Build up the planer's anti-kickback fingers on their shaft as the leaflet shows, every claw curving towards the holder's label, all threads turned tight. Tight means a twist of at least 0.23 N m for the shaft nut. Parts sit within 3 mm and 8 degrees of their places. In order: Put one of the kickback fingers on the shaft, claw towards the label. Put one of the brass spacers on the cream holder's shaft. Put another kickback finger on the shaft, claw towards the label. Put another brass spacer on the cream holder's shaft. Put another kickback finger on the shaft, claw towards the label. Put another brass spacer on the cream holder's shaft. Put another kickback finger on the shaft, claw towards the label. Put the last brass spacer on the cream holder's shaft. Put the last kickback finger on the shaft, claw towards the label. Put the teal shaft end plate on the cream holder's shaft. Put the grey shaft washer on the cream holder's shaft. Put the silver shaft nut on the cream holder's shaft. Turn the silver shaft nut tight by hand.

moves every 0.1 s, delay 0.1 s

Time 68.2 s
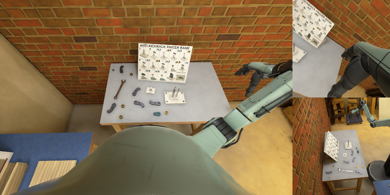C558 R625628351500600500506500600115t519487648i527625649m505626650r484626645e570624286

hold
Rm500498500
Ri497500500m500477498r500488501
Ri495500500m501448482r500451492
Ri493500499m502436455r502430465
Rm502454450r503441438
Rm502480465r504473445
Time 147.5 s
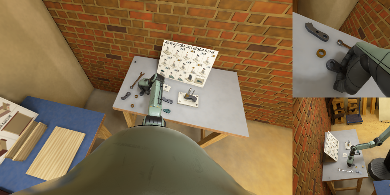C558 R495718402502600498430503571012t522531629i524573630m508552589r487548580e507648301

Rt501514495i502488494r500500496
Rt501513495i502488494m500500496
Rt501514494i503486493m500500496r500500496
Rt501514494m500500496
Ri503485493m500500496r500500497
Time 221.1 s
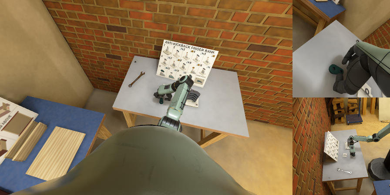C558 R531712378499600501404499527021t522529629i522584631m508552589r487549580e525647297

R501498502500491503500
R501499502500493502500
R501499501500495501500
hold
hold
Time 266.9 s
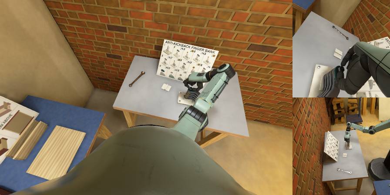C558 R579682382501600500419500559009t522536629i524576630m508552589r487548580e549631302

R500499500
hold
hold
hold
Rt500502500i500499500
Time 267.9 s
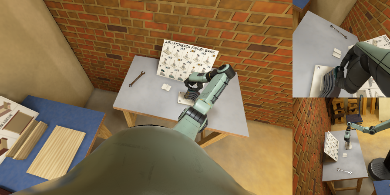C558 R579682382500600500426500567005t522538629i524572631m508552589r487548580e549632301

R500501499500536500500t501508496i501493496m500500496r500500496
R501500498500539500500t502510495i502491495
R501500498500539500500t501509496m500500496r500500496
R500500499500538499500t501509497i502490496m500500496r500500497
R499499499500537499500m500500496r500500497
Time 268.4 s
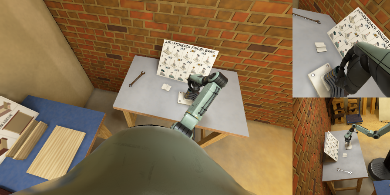C558 R579682381499600499487501599003t522540627i525571630m508552585r487548575e537647289

R499499498500536499500m500500496r500501497
R500500498500536499500m500500496r500501497
R500500499500535499500
R499500498500534499500i501490495m500500497r500501497
R499500498500534499500
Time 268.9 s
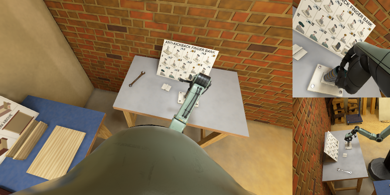C558 R579682381499600500552500585002t522540628i525571631m508553579r487549571e525653284

R499501499500535499500m500501498r500501498
R499501498499536499500
R499500498499536500500m500501499r500501499
R499500499499537500500
R498501499499538499500
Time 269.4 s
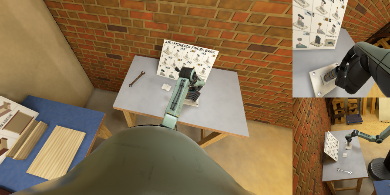C558 R579682380499600501596501527003t522540628i524571631m508554576r487551568e519651292

R498500499499539499500
R498500499499540500500
R498500499499540500500
R498500500499538500500
R498500499499525500500
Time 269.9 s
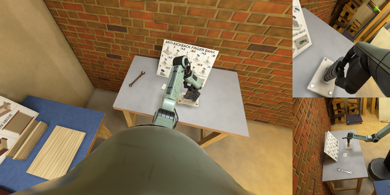C558 R578682380500600500589500454003t522540628i524571630m508554576r487551568e521638310

R499500499499510500500
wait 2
Rt501507497i502491495
Rt500503499i501496498
R499500500500498500500t499500500i500500501
R499500500500497500500t500499500i500501500
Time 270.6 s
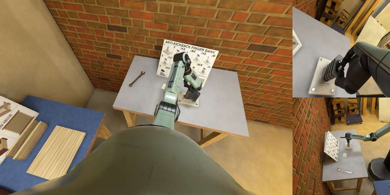C558 R578682380500600499584500446003t523540628i524571630m508554576r487551568e522636312

R499500499500494500500
R500500500501489500500t500499500i500501499
R501500500501477500500t500498500i500502500
R501500500500466500500t500497500i499502500
R501500499500461500500t500498500i499502500
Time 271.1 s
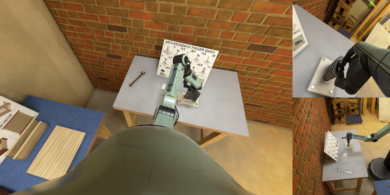C558 R578682380500600500593500464007t523538628i524573631m508554576r487551568e521641307

R501500500501459500500t500500499
R501500501501460500500t500501500
R502500501501462500500i500499500
R501500501501463500500
R501500500501464500500i500501499m500499504r500499503
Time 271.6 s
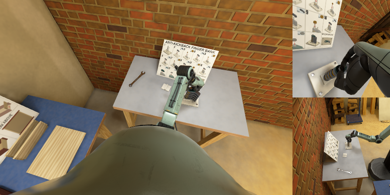C558 R579682380500600499590501544008t523537628i524575631m508554576r487551568e520653288

R501500501501465500500m500499508r500498507
R501499501501465500500i500501500m500498508r500497508
R501500501501465501500m500500507r500499507
R501500501501465501500m500500505r500500505
R501499502500465501500m500501504r500500503
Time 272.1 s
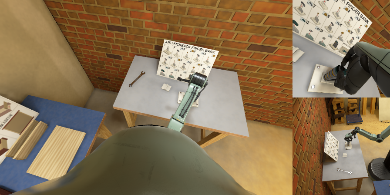C558 R579682381501600499549500587008t523537628i524576631m508552585r487548576e525654284

R500499502500464501500r500500502
R500500501500463501500m500500502
R500500501501462501500
R500499502500461502500
R500499501500461501500
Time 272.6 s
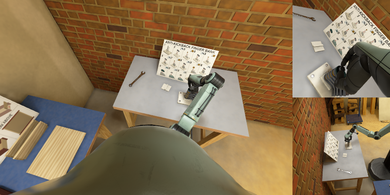C558 R579683381501600500475501597008t523537628i524576631m508552590r487549579e539645291

R500498501500462501500
R500499501499463501500
R499498501499466501500t499500501
R499499501500469501500
R499499501500475501500
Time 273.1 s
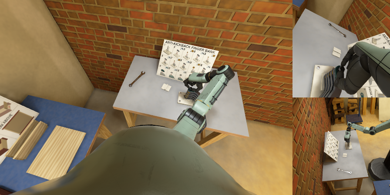C558 R579682382501600500422501563008t523537628i524576631m508552590r487549579e549631302

R499498500500487500500
hold
R500500499499500500500
hold
hold
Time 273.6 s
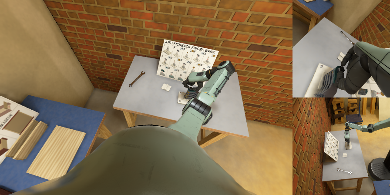C558 R579682382500600500410500543008t522537629i524576631m508552590r487549579e553623308

R500500501t500502500i500497500
R500500501501501500500t500504500i500495500
R500499500501504500500i500495500
R500500500500509500500t500499499i500495500
R500500500500518500500i500499500
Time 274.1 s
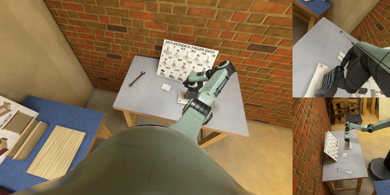C558 R579682382500600500411500546005t522538630i524572631m508552590r487549579e553624307

R500500500500526500500t501502498i501497498m500500499r500500499
R501500499500532500500t501508496i501494496m500500496r500500496
R501500498500536500500t502511496i502491495
R500500498500538500500m500500496r500500496
R500500499501538500500i502490496m500500496r500500497
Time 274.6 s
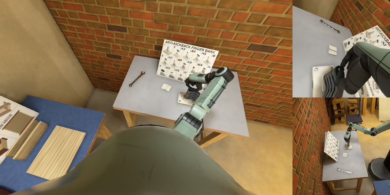C558 R579682382500600499451501587003t522540628i524571630m508552586r487549576e542642293

R500500499501539500500m500500496r500500497
R499500499500539499500t501509496i501490495m500500496r500501497
R499500499500537499500m500500496r500501497
R499500499500536499500
R499500499500536499500m500500497r500501497
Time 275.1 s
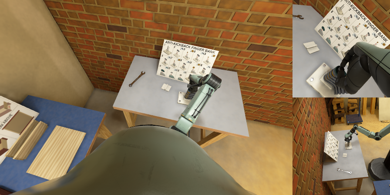C558 R579682381499600500521500598002t522540628i524570631m508552580r487550571e528652285

R499500499500535499500
R499500499500535499500m500501498r500501498
R499500499499535500500
R498500499499535500500
R498500499499536499500
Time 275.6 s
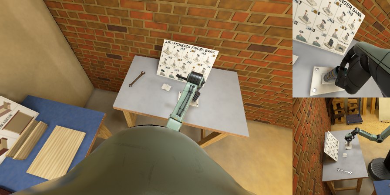C558 R579682380499600500577501563003t522540628i524570631m508553577r487551568e521654287

R498500499499537499500
R498500499499537499500
R498500500499538499500
R498500500499540500500
R497500500499541500500
